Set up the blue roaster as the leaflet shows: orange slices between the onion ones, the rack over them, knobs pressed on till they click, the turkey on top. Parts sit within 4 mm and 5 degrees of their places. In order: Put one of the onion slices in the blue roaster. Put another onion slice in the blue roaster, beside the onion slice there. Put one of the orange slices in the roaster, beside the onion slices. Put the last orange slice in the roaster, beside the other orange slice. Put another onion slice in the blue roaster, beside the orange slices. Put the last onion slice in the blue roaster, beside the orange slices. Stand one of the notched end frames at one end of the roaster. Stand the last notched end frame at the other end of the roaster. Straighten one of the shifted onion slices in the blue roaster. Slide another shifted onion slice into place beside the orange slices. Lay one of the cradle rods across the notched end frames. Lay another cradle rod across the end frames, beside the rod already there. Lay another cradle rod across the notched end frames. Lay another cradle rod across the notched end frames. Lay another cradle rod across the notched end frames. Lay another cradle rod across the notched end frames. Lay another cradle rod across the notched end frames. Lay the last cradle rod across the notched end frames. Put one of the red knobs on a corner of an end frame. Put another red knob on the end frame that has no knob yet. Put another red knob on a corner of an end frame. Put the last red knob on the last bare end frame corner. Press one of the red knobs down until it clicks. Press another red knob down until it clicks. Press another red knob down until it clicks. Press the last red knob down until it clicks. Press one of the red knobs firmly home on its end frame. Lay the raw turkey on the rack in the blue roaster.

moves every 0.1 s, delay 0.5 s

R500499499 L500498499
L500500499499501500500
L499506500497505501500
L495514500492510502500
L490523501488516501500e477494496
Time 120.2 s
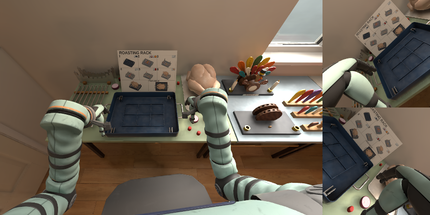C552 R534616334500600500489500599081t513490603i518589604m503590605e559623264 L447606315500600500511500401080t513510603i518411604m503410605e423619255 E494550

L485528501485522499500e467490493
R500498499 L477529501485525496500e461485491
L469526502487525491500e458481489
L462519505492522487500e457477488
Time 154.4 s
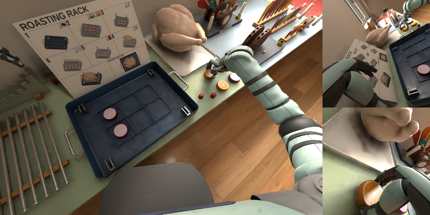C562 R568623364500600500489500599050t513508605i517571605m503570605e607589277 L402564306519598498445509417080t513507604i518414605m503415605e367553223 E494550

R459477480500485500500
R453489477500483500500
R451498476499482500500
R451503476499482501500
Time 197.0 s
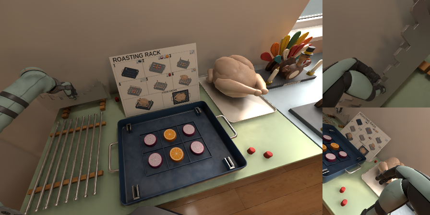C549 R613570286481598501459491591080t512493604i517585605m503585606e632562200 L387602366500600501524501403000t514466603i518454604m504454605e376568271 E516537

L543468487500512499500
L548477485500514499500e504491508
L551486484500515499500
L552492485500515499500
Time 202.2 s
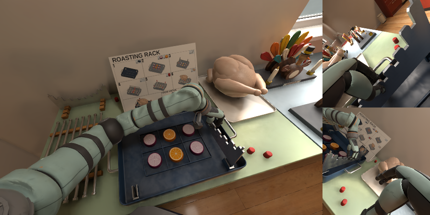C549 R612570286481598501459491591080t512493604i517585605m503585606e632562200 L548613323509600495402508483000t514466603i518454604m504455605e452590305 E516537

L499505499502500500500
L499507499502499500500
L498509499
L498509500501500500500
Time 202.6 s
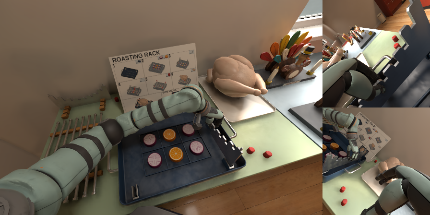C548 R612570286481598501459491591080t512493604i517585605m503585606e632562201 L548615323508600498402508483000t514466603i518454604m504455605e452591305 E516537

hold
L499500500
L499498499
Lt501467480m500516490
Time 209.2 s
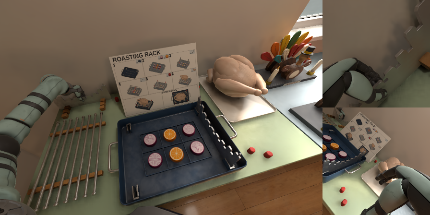C549 R613570286481598501459491591080t512493604i517585605m503585606e632562200 L383621380500600500524500403010t513472605i518450606m504449605e386576283 E516537

Lt505464478i498526486m500512492
Lt506462475i499528484m501513492
Li499528483
L499496499
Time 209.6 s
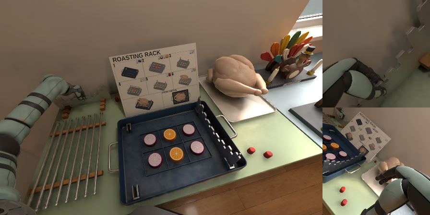C549 R613570286481598501459491591080t512493604i517585605m503585606e632562200 L383621380500600500524500403003t513469605i518453606m504453606e386576284 E516537

L500487498
L500474498
L500459498
L500451498
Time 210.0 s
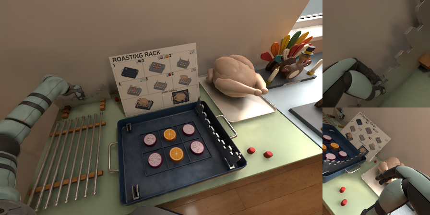C549 R613570286481598501459491591080t512493604i517585605m503585606e632562200 L383621380500600500524500403000t512467604i517455606m500454604e386576283 E516537

L501456499
L501468499
L500482499
hold
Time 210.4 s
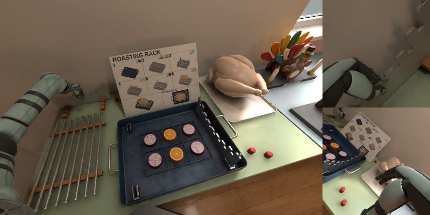C549 R613570286481598501459491591080t512493604i517585605m503585606e633562200 L383617380500600500524500403000t513467604i518455606m501455604e385574283 E516537

L500497499
hold
Lt504463475m503513493 B499500500
B491499500
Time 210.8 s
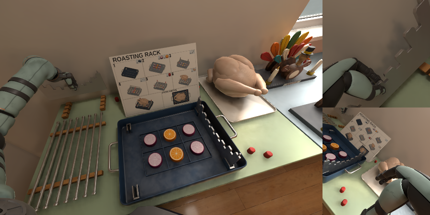C549 R613570286481598501459491591080t512493604i517585605m503585606e632562200 L383600380500600500524500403000t513467604i518455606m501455604e383566284 E516537

B476497500
Lt504463476m498513493 B462496500
B453495500
B450495500
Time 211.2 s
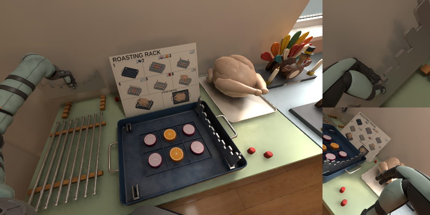C549 R613570286481598501459491591080t512493604i517585605m503585606e633562200 L383599380500600500524500403000t513467604i518455606m501455604e383566284 E516537

B455495500
Lt510465477i497524485m496516491 B467496500
Lt515466478i498521487m496518490 B483498500
Lt517469480i498516490m497518490
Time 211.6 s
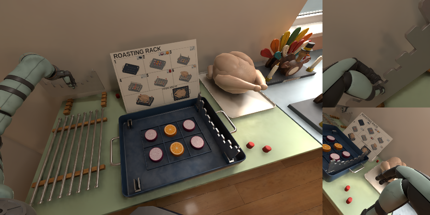C549 R612570284481598500459492591080t512493604i517585605m503585606e631562194 L382599379500600499524499403000t512466604i518455606m508453605e381565278 E516537

Lt519477486i499506497
hold
hold
Lt518482489i500505496m499515492
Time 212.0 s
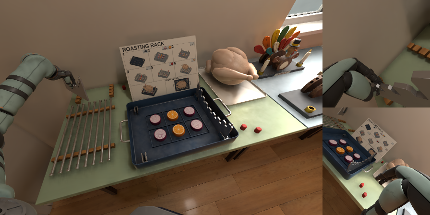C548 R613569286481598501459491591080t512493604i517585605m503585606e633563202 L383598381500600501524501403000t502463601i517462603m509451606e384566286 E516537

hold
Lt518483490m499517491
hold
hold
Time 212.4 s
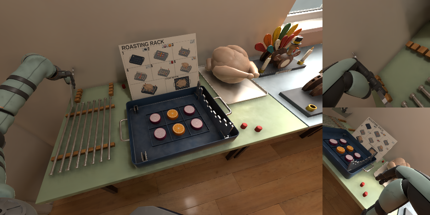C549 R613570286481598500459492591080t512493604i517585605m503585606e632562200 L383599380500600500524500403000t498449594i516476596m506454605e383566283 E516537

hold
R500500498 L500498498
Re499499501 Le503499502
Re498497500 L501499499e505496502
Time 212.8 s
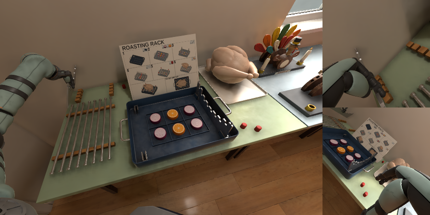C549 R613570286481598501459491591080t512493604i517585605m503585606e633562200 L383599380500600500524500403000t497447593i516479594m504453606e383566284 E516537

Re497496500 Le506493501
Re496496500 Le507493501
Re496495499 Le508491501
Re495494499 Le508490501
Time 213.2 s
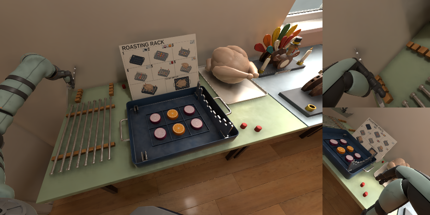C549 R613570286481598501459491591080t512493604i517585605m503585606e632562200 L383599380500600500524500403000t496447593i516480593m504452607e383566284 E516537

Re495494499 Le509489501
Re494494499 L500497498e509489501
Re495494500 Le508489501
Re495495500 Le507490502
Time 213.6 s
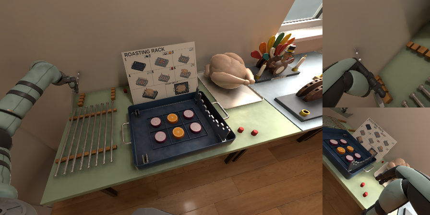C547 R613575288481598501459491591080t512493604i517585605m503585606e632566202 L384605383500600500524500403000t496446593i516480593m504452607e385569287 E516537

R501499499e496496500 L501496499e507492502
R501497499e497497501 Le505494502
Re498500501
hold
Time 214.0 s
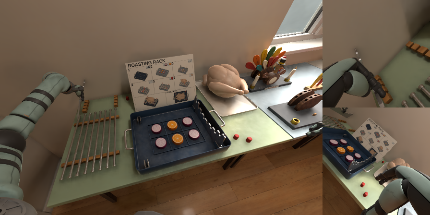C545 R615587294481598501459491591080t512493604i517585605m503585606e631575207 L386616390500600500523500403000t496446593i516480593m504452607e390576293 E516537

R500498498
hold
hold
L500484498
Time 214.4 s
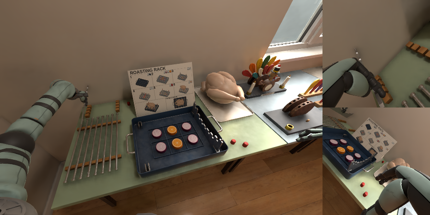C543 R616594297481598501459491591080t512493604i517585605m503585606e630580209 L387623393500600500523500403000t496446593i516480593m504452607e394579296 E516537

L502474497500501500500
L514479490500507500500
L527490483500514500500
L533496479501517500500
L535500477501518499500
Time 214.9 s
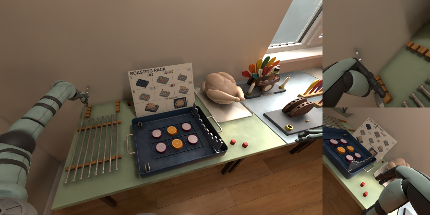C543 R616594297481598501459491591080t512493604i517585605m503585606e630580209 L387623393500600500523500403000t496446593i516480593m504452607e394579296 E516537

L536502477500519499500
L536501478500519499500
L536501478500519499500
L536501477500519500500
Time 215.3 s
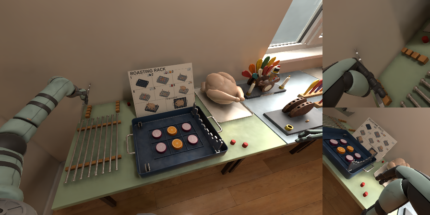C543 R616594297481598501459491591080t512493604i517585605m503585606e630580209 L391617390500600500516500401000t496446593i516480593m504452607e390577292 E516537

L536501477500519499500
L536502478500519499500
L536502478500519499500
L536501477500519499500
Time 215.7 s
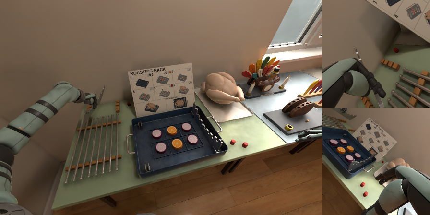C543 R616594297481598501459491591080t512493604i517585605m503585606e630580209 L408618380501600502485502401000t496446593i516480593m504452607e385579285 E516537

L536502477500519499500
L536502478500519499500
L536501478500519500500e508511504
L536501478500519500500e509512505
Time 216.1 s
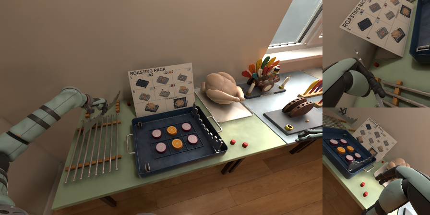C543 R616594297481598501459491591080t512493604i517585605m503585606e630580209 L424620371501600502458502409000t496446593i516480593m504452607e384581282 E516537

L536502478500519499500e509509506
L536501478500519499500
L536501477501519499500
L535503478501518499500
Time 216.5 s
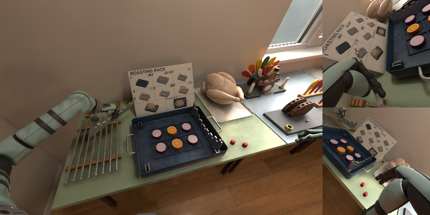C543 R616594297481598501459491591080t512493604i517585605m503585606e630580210 L440622361503600502434503425000t496446593i516480593m504452607e385584282 E516537

L535506479500518499500
L532511480500517499500
L520517487500511500500
L508519494
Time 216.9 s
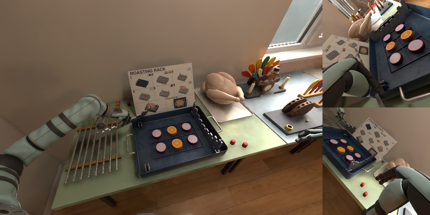C543 R616594297481598501459491591080t512493604i517585605m503585606e630580209 L456623352503600501415503447000t496446593i516480593m504452607e388588284 E516537

L502511497500501499500
hold
L499498499
hold
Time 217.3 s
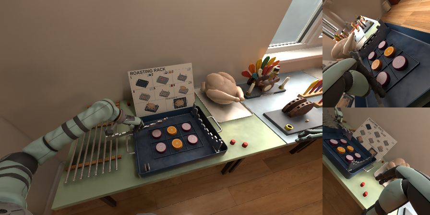C543 R616594297481598501459491591080t512493604i517585605m503585606e630580210 L471627343504600501404504471000t496446593i516480593m504452607e394592287 E516537

L500496499
L500486499e500497503
L499476499501499500500
L499478499500493497500
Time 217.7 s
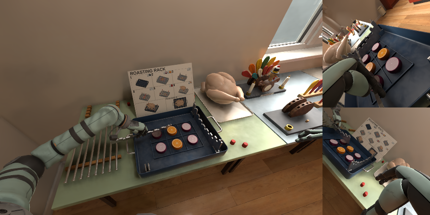C543 R616594297481598501459491591080t512493604i517585605m503585606e630580209 L473633341505600501403505475000t496446593i516480593m504452607e396596287 E516537

L500484500499487494500
L500490499499485494500
L499494499500484494500
L499495499500483493500
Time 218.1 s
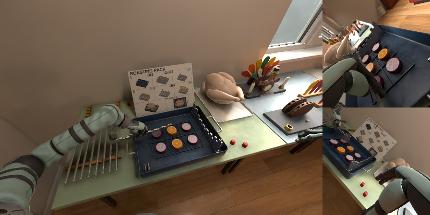C543 R616594297481598501459491591080t512493604i517585605m503585606e630580209 L473632341505600500403504475000t496446593i516480593m504452607e396595287 E516537

L500494498499483492500e500513485
L500495498499483493500
L500495499500483493500
L500494499500483493500
